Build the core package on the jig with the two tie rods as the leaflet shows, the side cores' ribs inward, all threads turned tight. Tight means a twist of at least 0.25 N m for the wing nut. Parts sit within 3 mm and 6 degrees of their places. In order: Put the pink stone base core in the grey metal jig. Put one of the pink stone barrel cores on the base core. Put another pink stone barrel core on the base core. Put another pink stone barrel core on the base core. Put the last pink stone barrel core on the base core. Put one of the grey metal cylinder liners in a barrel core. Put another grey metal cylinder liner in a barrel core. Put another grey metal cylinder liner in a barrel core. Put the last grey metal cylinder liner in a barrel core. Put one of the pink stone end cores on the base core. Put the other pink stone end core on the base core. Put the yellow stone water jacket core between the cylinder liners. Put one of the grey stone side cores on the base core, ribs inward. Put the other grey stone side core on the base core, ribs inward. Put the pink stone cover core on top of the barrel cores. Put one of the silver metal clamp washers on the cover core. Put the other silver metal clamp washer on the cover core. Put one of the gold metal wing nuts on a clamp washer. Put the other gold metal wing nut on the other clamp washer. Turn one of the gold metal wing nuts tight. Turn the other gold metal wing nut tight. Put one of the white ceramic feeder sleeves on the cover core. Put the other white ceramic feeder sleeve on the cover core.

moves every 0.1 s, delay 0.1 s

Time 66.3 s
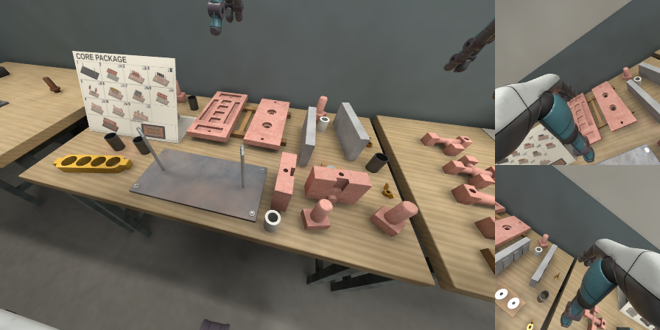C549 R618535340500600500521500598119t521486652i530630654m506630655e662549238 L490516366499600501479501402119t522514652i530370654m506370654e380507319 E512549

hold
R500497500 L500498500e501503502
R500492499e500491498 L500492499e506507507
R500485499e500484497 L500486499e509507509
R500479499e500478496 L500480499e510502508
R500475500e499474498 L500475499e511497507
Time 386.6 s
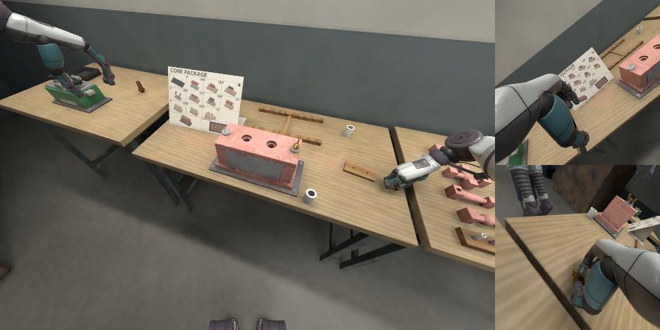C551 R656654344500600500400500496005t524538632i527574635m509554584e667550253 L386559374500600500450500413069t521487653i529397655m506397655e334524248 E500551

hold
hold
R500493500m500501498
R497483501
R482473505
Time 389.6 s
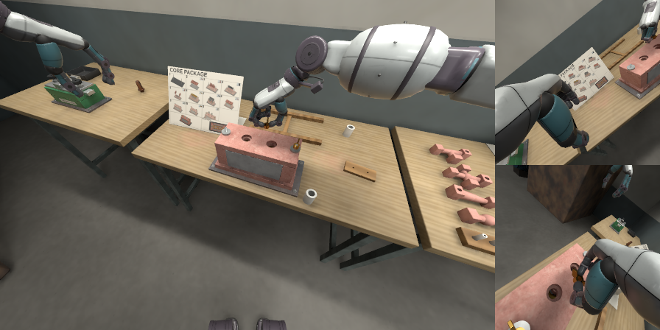C551 R514598376500600499400501505006t524539633i527574635m509555579e628532310 L386558374500600500450500413069t521487653i529397655m506397655e334524248 E500551

R438503515501501501500e453499529
R441504514501501500500e451499527
R451506512e460501520
R464510508501501501500e470504514
R482511505e486506506
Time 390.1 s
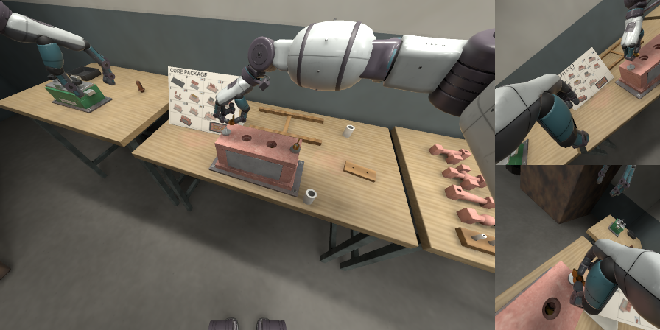C551 R483600382501600498400501507006t524539633i527574635m509555579e603531325 L386559374500600499450499413069t521487653i529397655m506397655e334524248 E500551

R495509502
R503507500
R502504500
hold
hold
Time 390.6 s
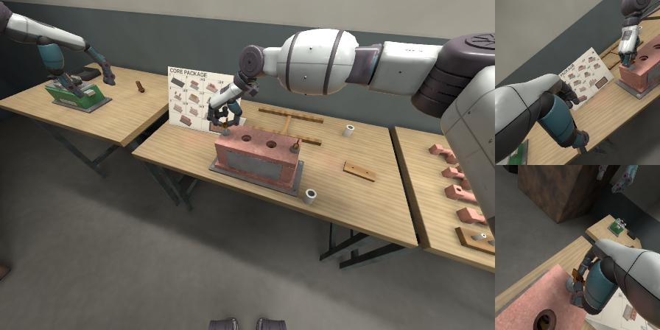C551 R478605384500600499400500507006t524539633i527574635m509555579e598534327 L386559374500600500450500413069t521487653i529397655m506397655e333524248 E500551

hold
R501500500t501506498i502491495m500501500
hold
hold
hold
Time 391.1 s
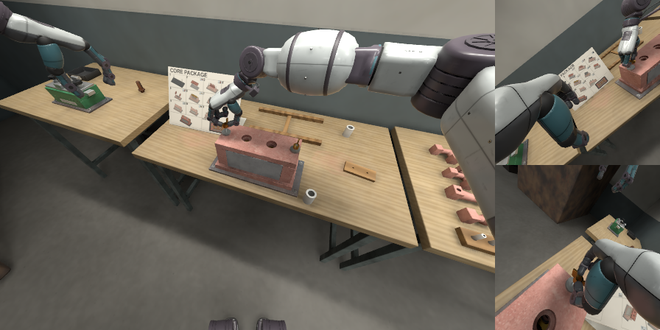C551 R478605384500600499400500507006t524538633i527574635m509556579e599534327 L386559374500600500450500413069t521487653i529397655m506397655e333524248 E500551

hold
R500501501501500501500
R500503502501500504500
R500505502501500504500
R500506501501500503500
R499504500
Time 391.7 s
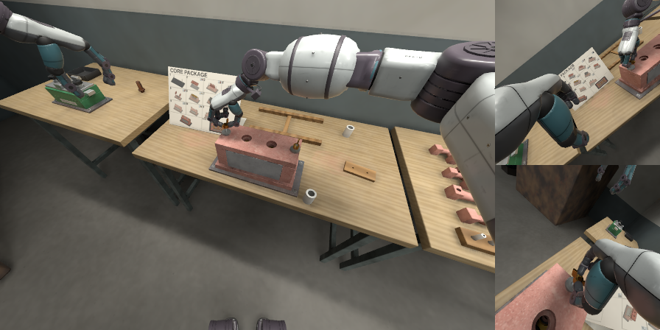C551 R478606384496600500400496508006t524538633i527574635m509556579e600537326 L386559374500600500450500413069t521487653i529397655m506397655e333524248 E500551

R499505499
R499506499
R500507500
R500506500
R500506500
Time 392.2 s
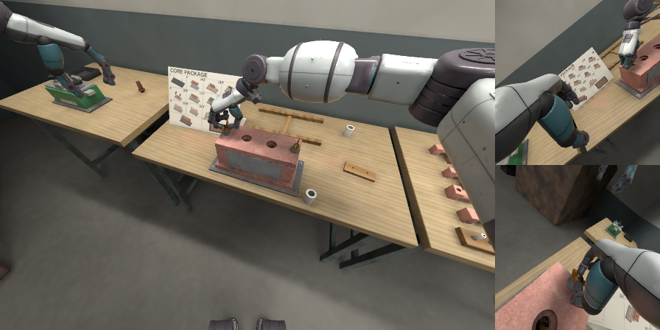C551 R477609384495600501400495508006t524538633i527574635m509556579e601539326 L386559374500600500450500413069t521487653i529397655m506397655e334524248 E500551

R500504500
hold
R500499500
hold
hold
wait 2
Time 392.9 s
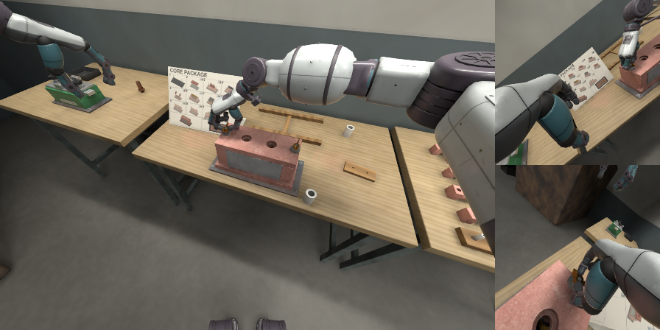C551 R477610385495600501400495508006t524538633i527574635m509556579e600540326 L386559374500600500450500413069t521487653i529397655m506397655e334524248 E500551

hold
Lt504498501i501497500
Lt532483500i502481498m500489502
Lt561454487i504453487m500465500
Lt563427465i506441474m500436488
Lt530414447i506453472m500435476
Lt489426450i504474479
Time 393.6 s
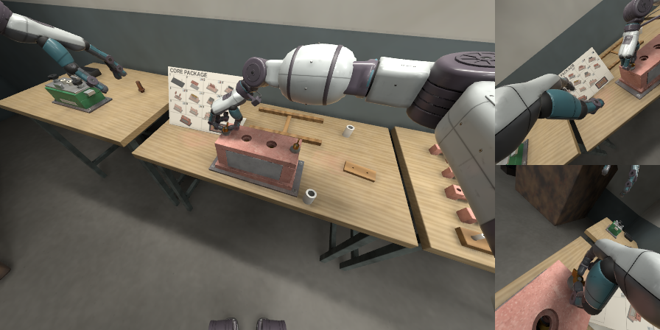C551 R477610385495600501400495508006t524538633i527574635m509556579e600540326 L386559374500600500450500413066t592430632i535342637m506345651e334524248 E500551

Lt478457470i502487488
Lt490489493i499498499m501492492
Lt498508508i493524521m500517512
Lt494525516i488564536m499573522
Lt479540515i490597528m501618490
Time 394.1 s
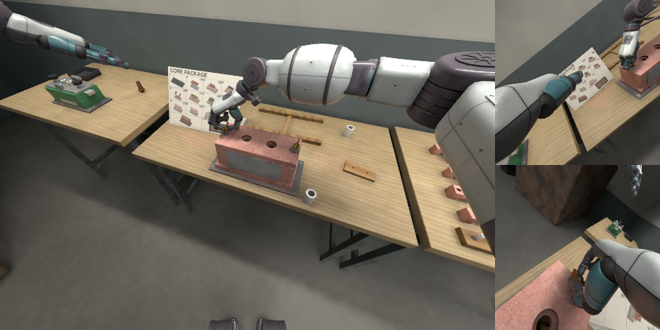C551 R477610385495600501400495508006t524538633i527574635m509556579e600540326 L386559374500600500450500413026t577380599i533339636m506328641e333524248 E500551

Lt464551503i496587510m503602449
Lt464546493i500549498m502551445
Lt475530491m501512472
Lt487514494i500504499m501503491
Lt492503495i501505499m500500494
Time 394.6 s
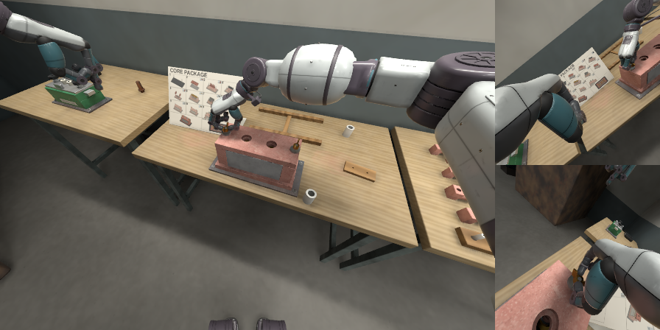C551 R477610385495600501400495508006t524538633i527574635m509556579e600540326 L386559374500600500450500413000t535444605i525435655m508446598e333524248 E500551

Rt501504499i501495498 L505502500500499500500t497501497
R501499499t500501500i500499500 L514505501501498499500
R501498499t500499500i500501500 L527510503502496498500t499500498i500502499
L542516505504494496500i500501500
Rt500499499i500501499 L553521505505492495500e503500509
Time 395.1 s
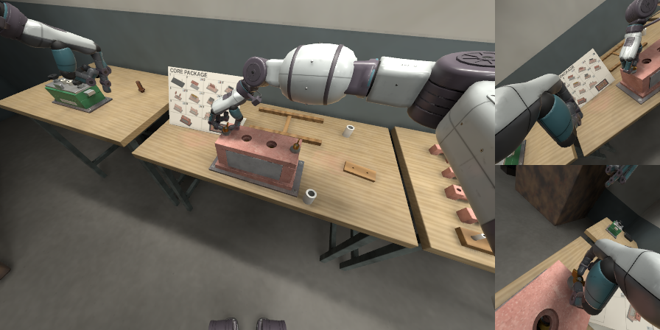C551 R477610384495600501400495508008t524537633i527575636m509556579e601540326 L394562375502600502454502411000t530445600i526440653m508445593e334524249 E500551

R500500500t500499499 L558522505505492496500e504498513
R500499500t500495501i499504500 L559522506506492496500i500501500e506496517
R500497500t500493501i499508500m500499506 L559522506506491495500
R500494500t500496501m500498509 L558523505506491495500
R500485501t501500500m500498509 L558522505507492496500
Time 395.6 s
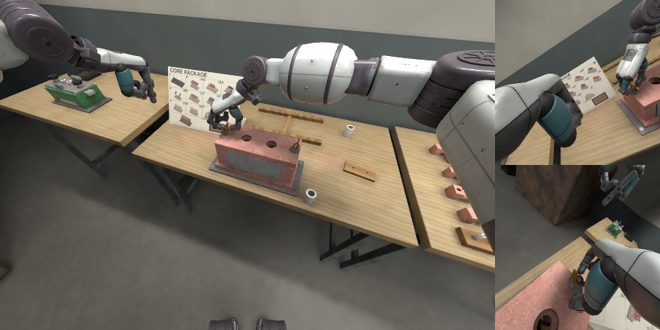C551 R477609384495600501400495508017t524531633i526581635m509555582e601539326 L424573379509599512469514406000t530446600i526440654m508445593e337523257 E500551

R506478500500501500500t500502500m500500507 L558523505507492497500e517499536
R518471498500504500500m500500505e517480492 L559523506507491497500
R535470497500507499500e531478484 L560522506507491496500
R550473496500510499500m500500502e541479477 L560522505507492497500
R560481494499512500500e549484470 L555523504506493498500
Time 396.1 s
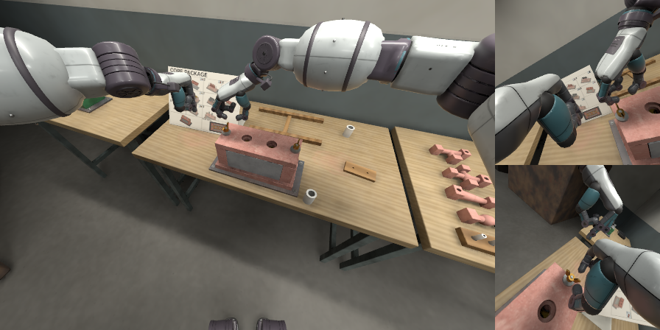C551 R488596384496600502401496515016t524532633i526584635m509554592e608532323 L455585382513596524485526405000t530446600i526440654m508445593e347523277 E500551

R562482495499513500500e550486466 L545520505506493498500
R562482495499512500500e547487464 L531518503504495498500
R561482494499512499500e542488464 L514515501
R560480494499512499500e539488462 L502510500e503509504
R560481494499513499500 Le500507500
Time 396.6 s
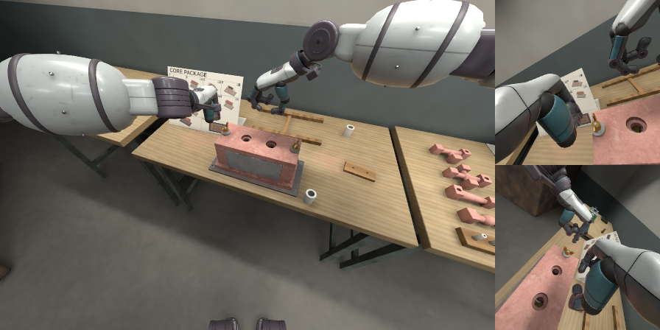C551 R520586381496600502407496537016t524532633i526584635m509554593e633525305 L471594384513594532494533406000t530446600i526440654m508445593e358529294 E500551

R562482495499513499500
R562482495499512499500
R562482495499512499500
R562482495499512499500e526497461 Le500501500
R561482495499513499500e523498462
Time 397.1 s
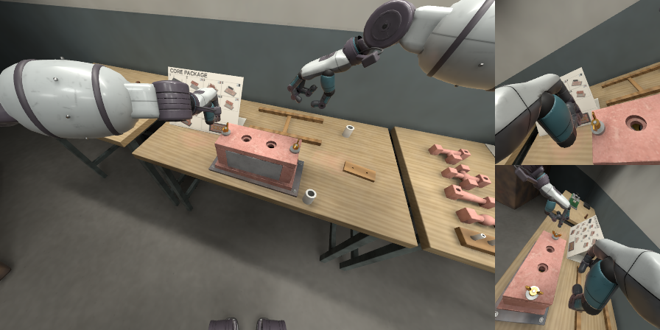C551 R553577379498600502418497557016t524532633i526584635m509554593e652523284 L471595384513594532494533406000t530446600i526440654m508445593e358531294 E500551

R561481495499513499500e521498462
R561482495499512499500
R562480496499512499500
R562483495499513499500
R561482495499513499500
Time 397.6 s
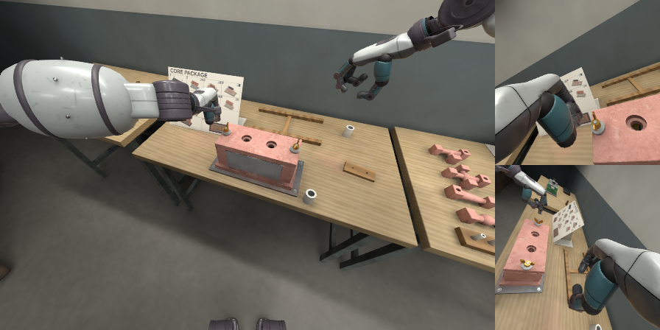C551 R586567376499600501434498575016t524532633i526584635m509554593e663524264 L471595384513594532494533406000t530446600i526440654m508445593e358531295 E500551

R557483495499511498500e509500474
R550485496499510499500 L500500500
R538488497499508499500
R526493499499505499500
R514496500500503499500
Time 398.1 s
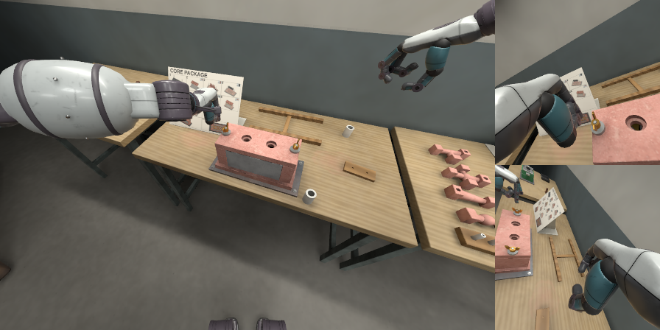C551 R612560374499600500448500586016t524532633i526584635m509554593e668525250 L471595384513594532494533406000t530446600i526440654m508445593e358531295 E500551

R505498500
hold
hold
hold
L500504502
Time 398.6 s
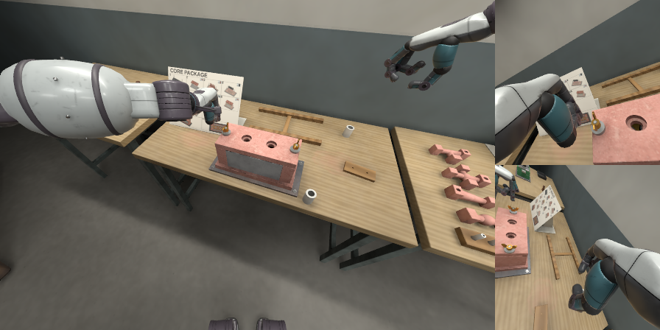C551 R614559374500600500450500586016t524532633i526584635m509554593e669526249 L471595384513594532494533406000t530446600i526440654m508445593e358531295 E500551

L501508504500500501500
L501515504
L500518503e502507503
L499516501e500506501
R500500500 L501509501501500500500e503503503
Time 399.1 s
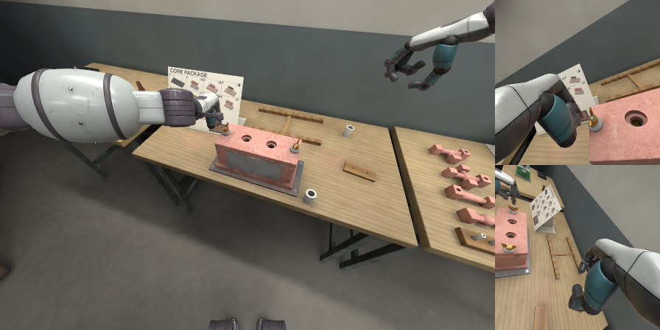C551 R614559374500600500450500586016t524532633i526584635m509554593e668526249 L472601386512594532493533406000t530446600i526440654m508445593e359534296 E500551

L510505507
L520501512
L527501505
L527500493
L519500480e507500507
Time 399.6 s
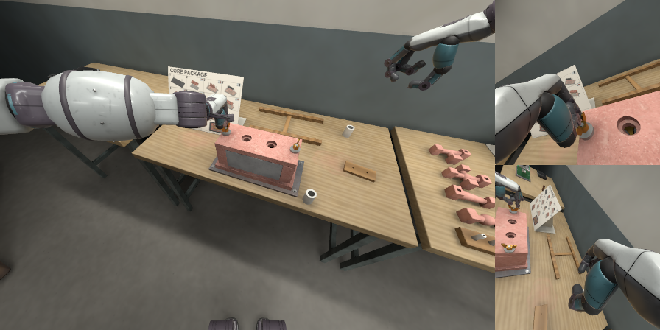C551 R614559374500600500450500586016t524532633i526584635m509554593e668526249 L480603388512594532494533406000t530446600i526440654m508445593e365535302 E500551

L507500472e500500499
L492500473e489501489
L481500479e482500482
L473500494e479498479
L473500507i500502499e483498482
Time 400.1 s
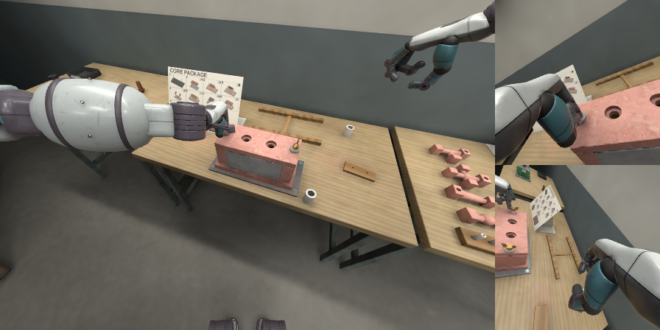C551 R614559374500600500450500586016t524532633i526584635m509554593e668526249 L478603377512594533493534406000t530446600i526440654m508445593e363536300 E500551

L480501520e492499491
L491500527e502498502
L507500527i500499500e512498513
L519500521e518499519
L527499508i500498501e520500520
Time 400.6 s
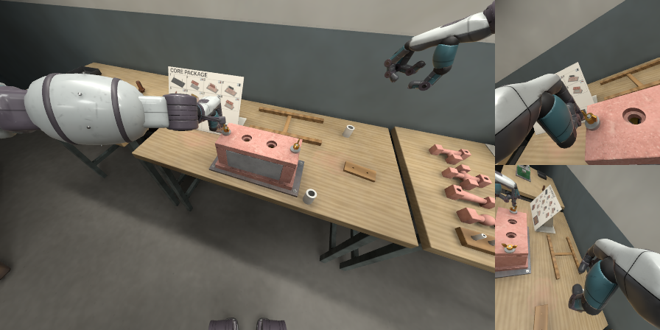C551 R614559374500600500450500586016t524532633i526584635m509554593e669526249 L474604387513594532493533406000t530447600i526442653m508445593e361535298 E500551

L527501494e518502517
L520500480i500498501e508502508
L509500473e501503500
L494500473i500502499e490501490
L482500478
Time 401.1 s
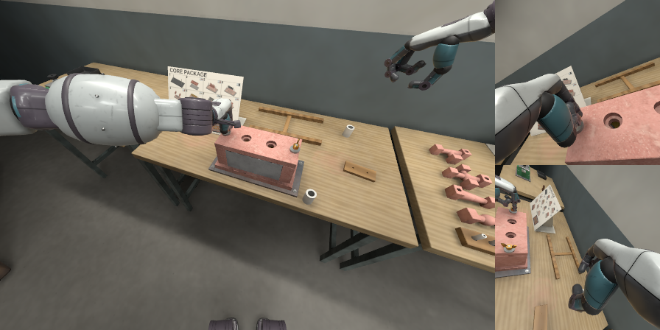C551 R614559374500600500450500586016t524532633i526584635m509554593e668526249 L483603381512594533494534406000t530445600i526436655m508445593e366536303 E500551

L474500491i500503499
L473500505i500504499
L479501519i499499500
L490501527i500501500e502496502
L506500527e512495513
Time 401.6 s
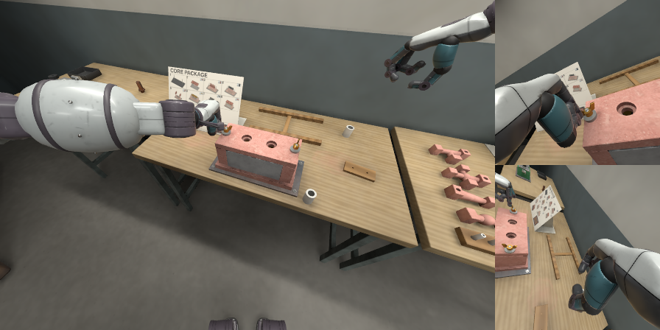C551 R614559374500600500450500586016t524532633i526584635m509554593e669526249 L472604382512594532493533406000t530446600i526441653m508445593e359536295 E500551

L518500522e520498520
L526500509e520501520
L527500496e518502517
L521500482i499499500e510503509
L511500473e502503501
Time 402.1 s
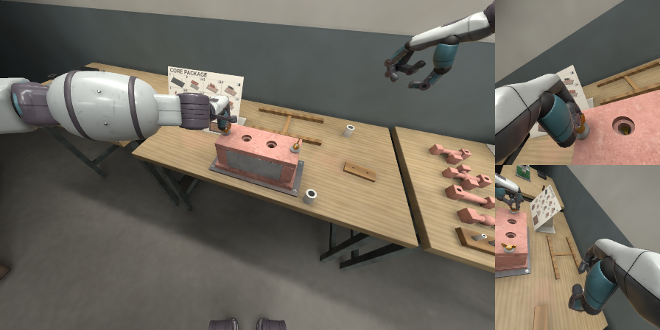C551 R614559374500600500450500586016t524532633i526584635m509554593e668526249 L482604387512594532494533406000t530446600i526440654m508445593e366535303 E500551

L496501472i500502499e491503491
L483501477i501506498e483502483
L474500490e479499479
L472500504e482497481
L478501518i500503499
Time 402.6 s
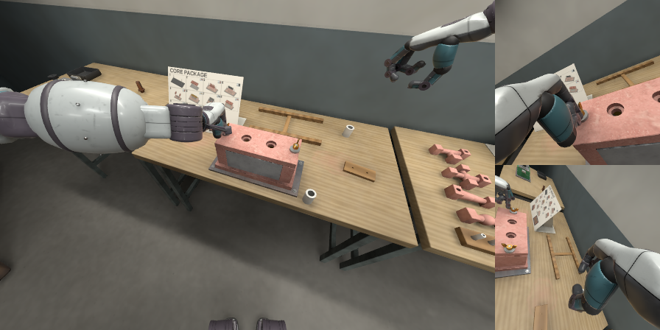C551 R614559374500600500450500586016t524532633i526584635m509554593e668526249 L476604378512594533493534406000t530445600i526443652m508445593e361536298 E500551

L489500526i500501500
L504500527i500499500
L517500523i499497501e518498519
L525500510i499497501e522499521
L528500497i499497501e519500518
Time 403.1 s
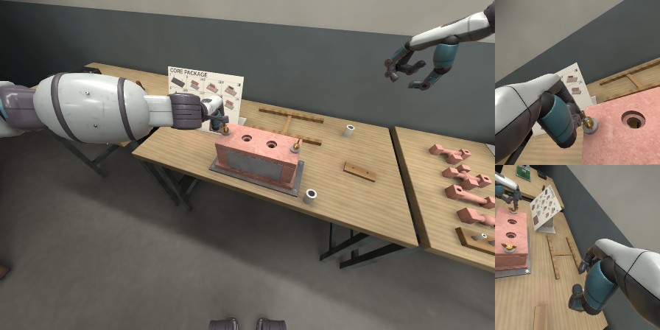C551 R614559374500600500450500586016t524532633i526584635m509554593e669526249 L476604389512594532494533406000t530447600i526442653m508445593e363535299 E500551

L522499483e511501510
L512501474e502503502
L497500472e490502491
L484501476i500503499e482500483
L475500489i500504499
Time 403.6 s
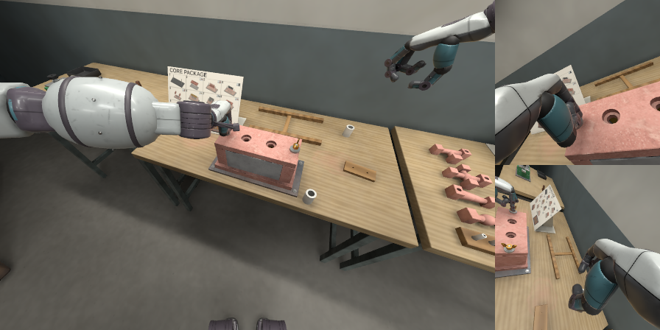C551 R614559374500600500450500586016t524532633i526584635m509554593e668526249 L481604379512594533494534406000t530445600i525437655m508445593e365536302 E500551

L472500502i500505498
L477501516i500503499
L487501526
L499501526e508497508
L508500521e511496512
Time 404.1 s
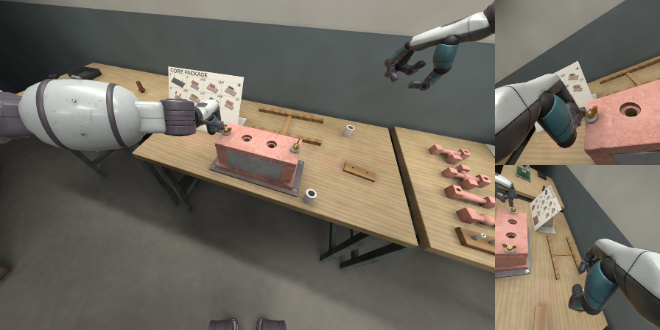C551 R614559374500600500450500586016t524532633i526584635m509554593e669526249 L472605384512594532493533406000t530446600i526442653m508445593e359536296 E500551

L508499512i500499500
hold
hold
Li499498501
hold
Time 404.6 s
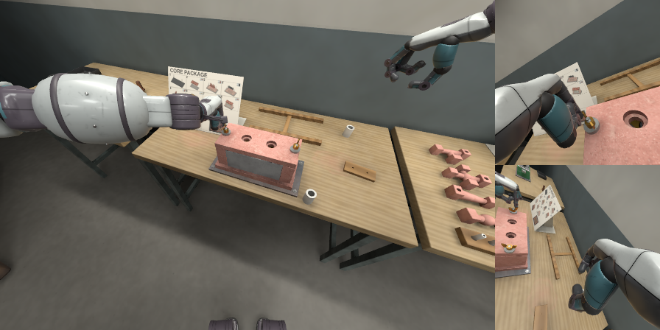C551 R614559374500600500450500586016t524532633i526584635m509554593e669526249 L474604388512594532494533406000t530446600i526441653m508445593e362535299 E500551

L502501500
L504501501
L506501501
L506501501
L506501502
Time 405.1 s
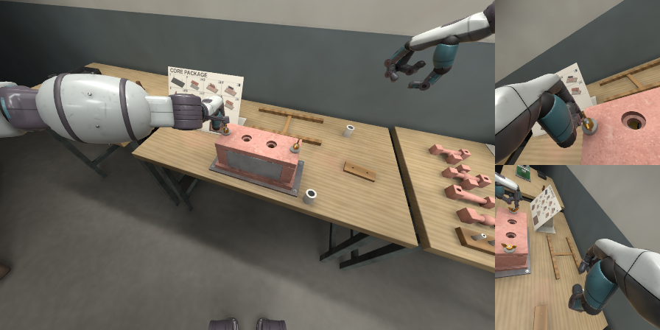C551 R614559374500600500450500586016t524532633i526584635m509554593e669526249 L475605389512594532494533406000t530446600i526440654m508445593e363536300 E500551

L506500501
L506500501
L505500500
L505500500i499500500
L506500499
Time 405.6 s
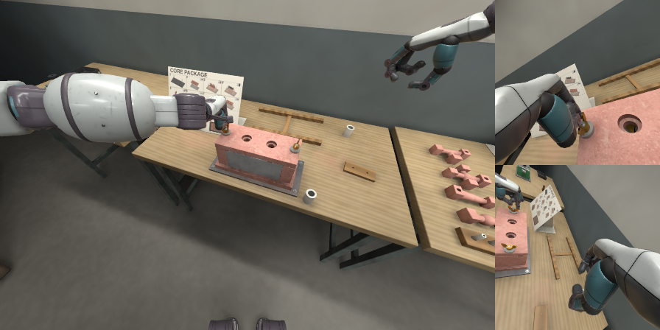C551 R614559374500600500450500586016t524532633i526584635m509554593e669526249 L478605389512594532494533406000t530446600i526440654m508445593e365536302 E500551

L506500499500500499500
L507500498i500501500
L507500497e505498504
L507500496i500502499
L507500496i500503499
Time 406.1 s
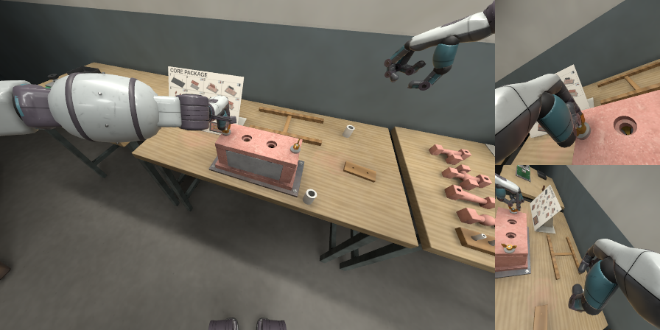C551 R614559374500600500450500586016t524532633i526584635m509554593e669526249 L480605388513594533494533406000t530445600i525438654m508445593e366536303 E500551

L507500496
L507500495i500504499
L507500494
L507500493i501507498
L507501493i501508497
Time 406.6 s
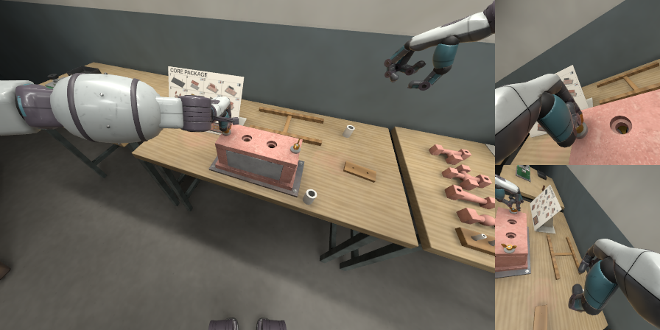C551 R614559374500600500450500586016t524532633i526584635m509554593e669526249 L482604387513594533494534406000t530445600i525435655m508445593e367536303 E500551

L507501492i501509497
L507500491i502513496
L507500491i503516495
L507500491
L507501490i503519494
